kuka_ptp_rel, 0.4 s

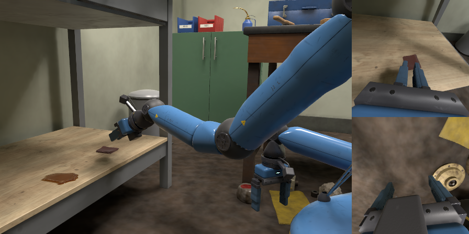R joints -41 18 85 0 -103 41, 432 90 157, 0 0 -100, 0 -100 0, 94. L joints 19 37 64 -13 -42 -165, 782 495 318, 75 42 -51, 49 -87 0, 17. Torso joints 16. Camera -259 666 590, 92 -35 -19, -36 -93 1

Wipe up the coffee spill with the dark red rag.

L: PTP_REL {A1 0.12, A2 1.16, A3 -2.81, A4 -0.04, A5 1.97, A6 0.20}
L: GRIP(0.4)
